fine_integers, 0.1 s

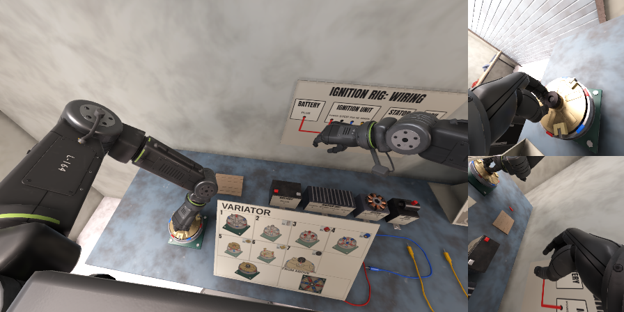R 509 -211 332, 38 0 -92, 32 94 13, 16, tips 13 19 104, 13 59 106, 5 36 62, -9 34 55, -18 33 50. L 321 196 99, -1 -1 -100, 72 -69 0, 7, tips 4 -36 100, 17 -60 106, 5 -50 103, -8 -36 47, -18 -35 43. Base. Camera 123 4 741, 62 8 -78, 12 -99 0
50940,-21082,33248,4782,27094,1004,1627,1307,1896,10431,1285,5948,10574,543,3618,6229,-868,3385,5524,-1816,3255,5012,32108,19609,9940,28896,12270,-151,685,446,-3578,9976,1682,-6015,10570,455,-5031,10312,-833,-3551,4745,-1836,-3475,4287,0,0,0

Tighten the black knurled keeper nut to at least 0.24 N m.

51180,-20947,33163,4774,27108,965,1664,1323,1889,10431,1280,5891,10571,539,3613,6232,-871,3389,5519,-1780,3303,4981,32604,20370,10117,28886,12265,-26,2653,1146,-1578,10476,1782,-6415,10570,555,-6431,10512,-834,-3454,5232,-1836,-3375,4687,10,0,-4
